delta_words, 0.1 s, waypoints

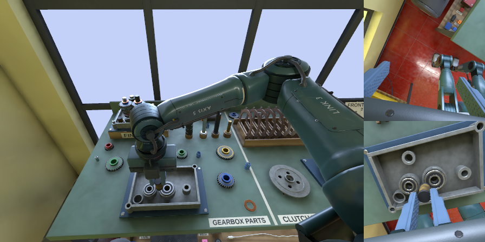R -68 398 242, 1 100 1, 100 -1 3, 20. L -445 218 60, 0 100 -1, 94 0 34, 110. Base. Head -20 38. Camera 488, 0 61 79, 100 0 0

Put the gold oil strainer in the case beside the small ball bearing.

R left 61 down 1 near 21 tipleft 1 close 20 L right 1 tipaway 0 B500500500 E503500
